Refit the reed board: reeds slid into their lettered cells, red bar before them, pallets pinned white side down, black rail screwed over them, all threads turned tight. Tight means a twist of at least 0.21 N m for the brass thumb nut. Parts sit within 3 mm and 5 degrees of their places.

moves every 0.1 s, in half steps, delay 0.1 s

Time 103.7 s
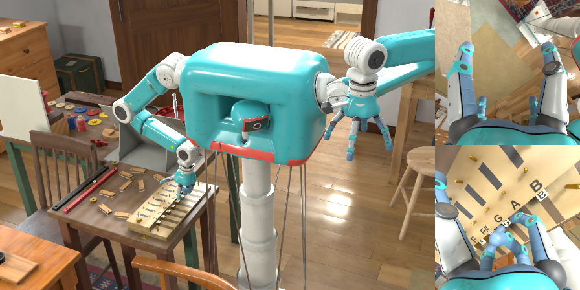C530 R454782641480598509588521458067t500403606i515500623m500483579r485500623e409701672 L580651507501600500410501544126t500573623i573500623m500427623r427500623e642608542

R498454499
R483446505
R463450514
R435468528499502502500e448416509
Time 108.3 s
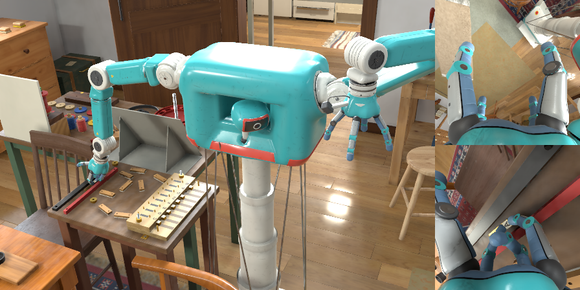C530 R358786680462591515577540450067t500402606i510500623m500483579r488500623e391668673 L580651507501600500410501544126t500573623i573500623m500427623r427500623e642608542

R513474500
R526482499
R534492499
R539500499
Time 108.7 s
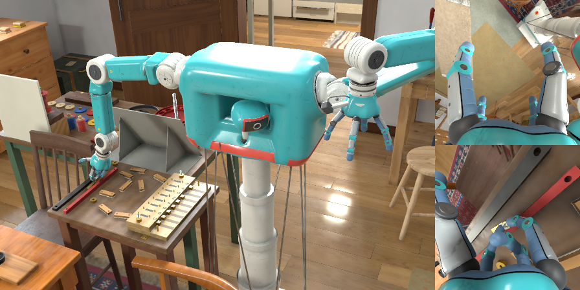C530 R362781679462591515577540451067t500402606i507500621m500483579r485500625e391662674 L580651507501600500410501544126t500573623i573500623m500427623r427500623e642608542

R539502497
R539502497e498490499
R539502497
R539504499
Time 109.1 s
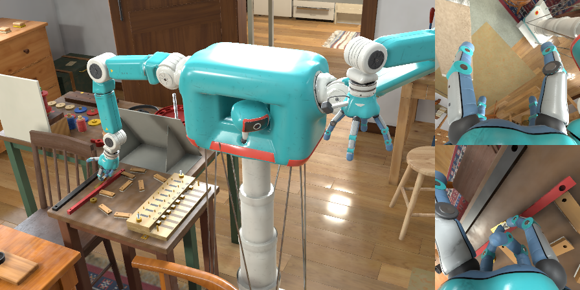C530 R371781679462591515577540450067t500402606i507500621m500483579r485500625e391661675 L580651507501600500410501544126t500573623i573500623m500427623r427500623e642608542

R534510501
R530520498
R520528498
R506530500
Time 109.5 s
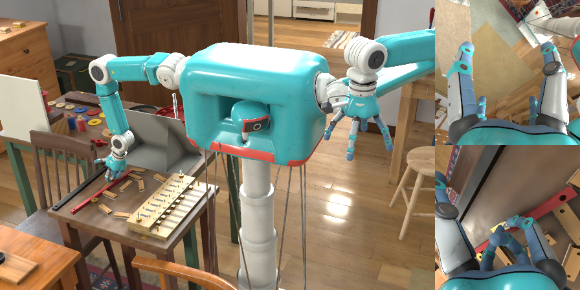C530 R378784679462591515577540450067t500402606i507500621m500483579r485500625e392664676 L580651507501600500410501544126t500573623i573500623m500427623r427500623e642608542

R498520499
hold
hold
Ri504500499r500500498
Ri508500500r498500498
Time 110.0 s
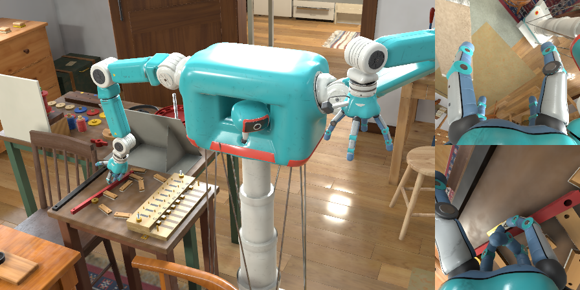C530 R378786679462591515577540450067t500402606i507500621m500483579r485500624e393667676 L580651507501600500410501544126t500573623i573500623m500427623r427500623e642608542

Ri508500500r496500498
Ri508500499r498500498
Ri505500500r499500500
Ri502500500r501500501
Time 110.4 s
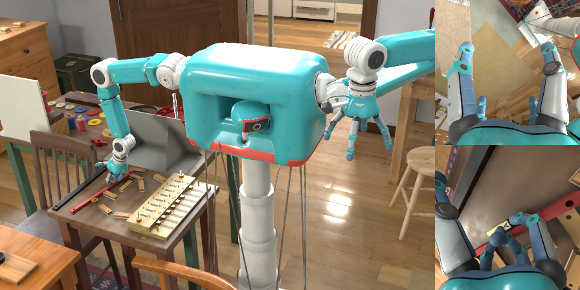C530 R378787679462591515577540450067t500402606i514500621m500483579r483500622e393667676 L580651507501600500410501544126t500573623i573500623m500427623r427500623e642608542

Ri499500501r502500502
Rr502500501
Rr502500501
Rr503500500
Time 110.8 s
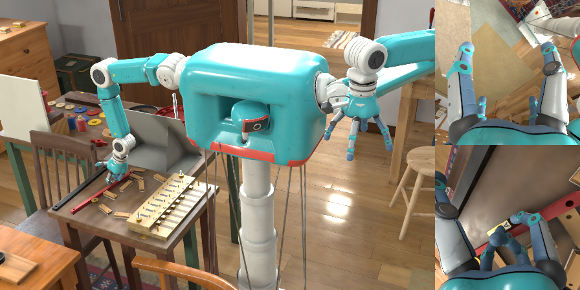C530 R378786678462591515577540450067t500402606i516500621m500483579r484500623e393667676 L580651507501600500410501544126t500573623i573500623m500427623r427500623e642608542

hold
Rr503500500
Rr502500500
Rr500500499
Rr498500499
Rr497500499
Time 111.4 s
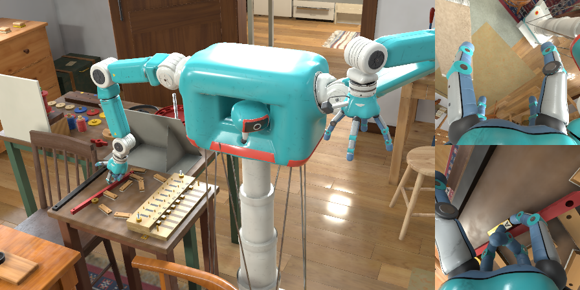C530 R378786678462591515577540450067t500403606i515500621m500483579r487500623e393667676 L580651507501600500410501544126t500573623i573500623m500427623r427500623e642608542

R500504500i496500501r498500500
Ri491500499r512500496
Ri490500498r511500497
Ri489500496r509500498
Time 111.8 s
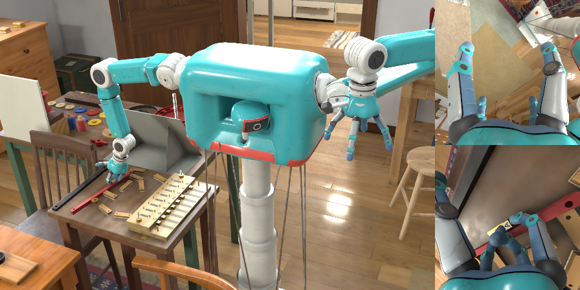C530 R378787679462591515577540450067t500402606i512500622m500483579r487500622e393667676 L580651507501600500410501544126t500573623i573500623m500427623r427500623e642608542

Ri488500496
Ri487500495
Ri488500495
Rr508500496
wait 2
R487502506
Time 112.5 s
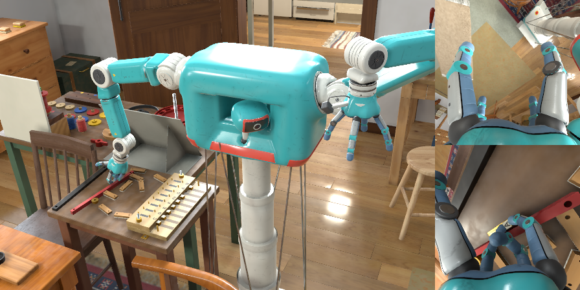C530 R378786679462591515577540450067t500402606i510500623m500483579r488500623e393667676 L580651507501600500410501544126t500573623i573500623m500427623r427500623e642608542

R478502513
R472502518
R474502518
R475502517
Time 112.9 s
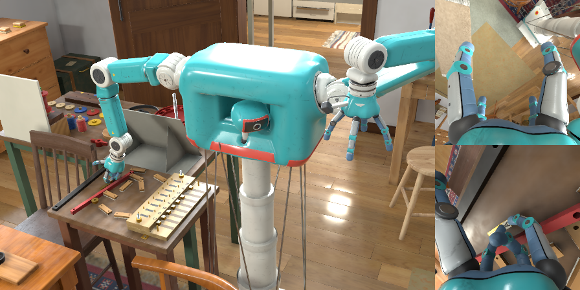C530 R374786681462591515577540450067t500402606i510500623m500483579r488500623e393667676 L580651507501600500410501544126t500573623i573500623m500427623r427500623e642608542

R480502514
R487502508
hold
hold
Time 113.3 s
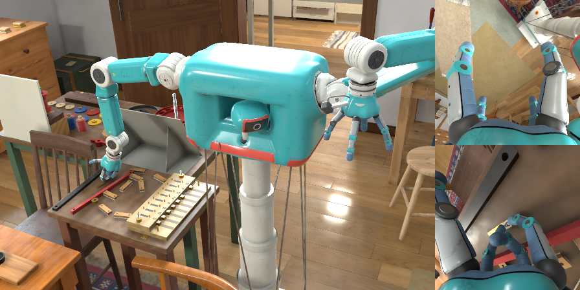C530 R370786684462591515577540450067t500402606i510500623m500483579r488500623e393667677 L580651507501600500410501544126t500573623i573500623m500427623r427500623e642608542

hold
Ri508500500r497500500
Rr496500500
Ri508500500r495500500
Rr497500500
Ri501500500r500500501
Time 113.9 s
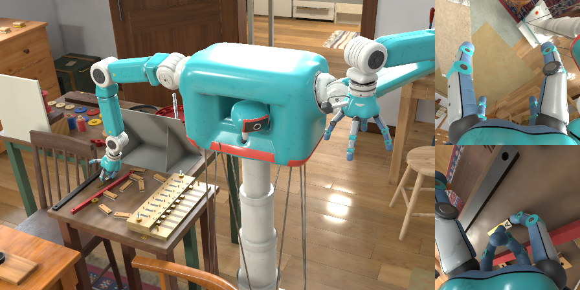C530 R370786684462591515577540450067t500402606i516500623m500483579r485500623e393667677 L580651507501600500410501544126t500573623i573500623m500427623r427500623e642608542

Ri498500500r502500500
Rr502500500
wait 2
R499490502
R499478502500494500500
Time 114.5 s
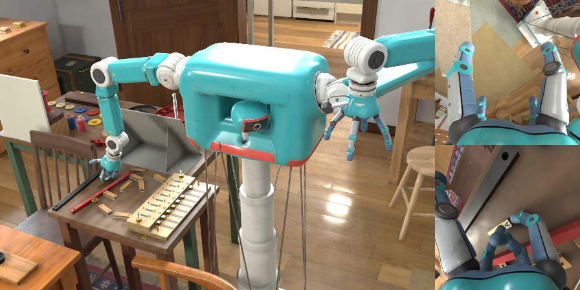C530 R370786684462591515577540450067t500402606i516500623m500483579r485500623e393667677 L580651507501600500410501544126t500573623i573500623m500427623r427500623e642608542

R499480504499464496500
R501490504500430489500
R501496504500422487500
R499498502502426488500
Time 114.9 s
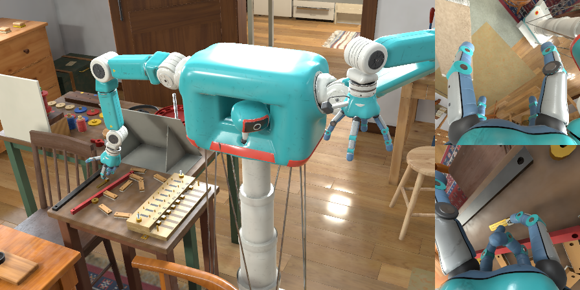C530 R370782684463593505589537473067t500402606i515500623m500483579r485500623e394662679 L580651507501600500410501544126t500573623i573500623m500427623r427500623e642608542

R499500502501434490500
R499500502503444492500
R499500502505452493500
R497500501504454495500e501494503
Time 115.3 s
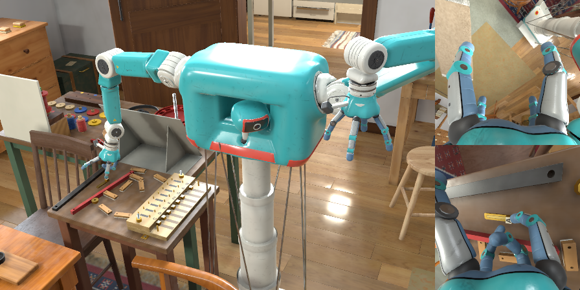C530 R370781684471595490593530519067t500402606i515500623m500483579r485500623e398661684 L580651507501600500410501544126t500573623i573500623m500427623r427500623e642608542

R499502502504450495500
R498500499506444494500
R500500500508440494500
R499498502508438494500
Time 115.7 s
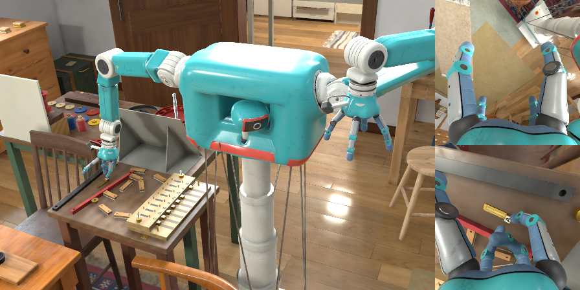C530 R370781685478597486583526549067t500402606i515500623m500483579r485500623e397661683 L580651507501600500410501544126t500573623i573500623m500427623r427500623e642608542

R499500502506446494500
R499500502503472497500
R500502500
hold
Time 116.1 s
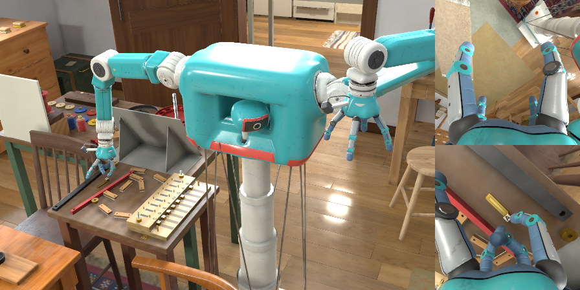C530 R370780685488598484557519580067t500402606i515500623m500483579r485500623e394661679 L580651507501600500410501544126t500573623i573500623m500427623r427500623e642608542

R500504500500500500500
R498508499500498500500
R497520497500496500500
R497530497
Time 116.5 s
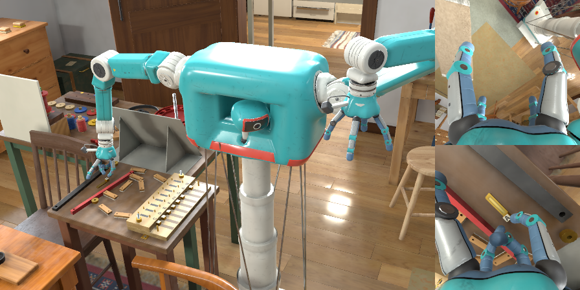C530 R370781685488598484557519580067t500402606i515500623m500483579r485500623e394661679 L580651507501600500410501544126t500573623i573500623m500427623r427500623e642608542

R499530497501498498500
R499524497
R498514499500498500500
hold
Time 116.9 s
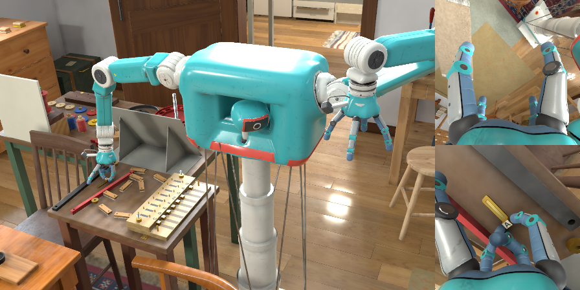C530 R370786684489598484555519581067t500402606i515500623m500483579r485500623e394667678 L580651507501600500410501544126t500573623i573500623m500427623r427500623e642608542

hold
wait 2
R497502501
R497502503
hold
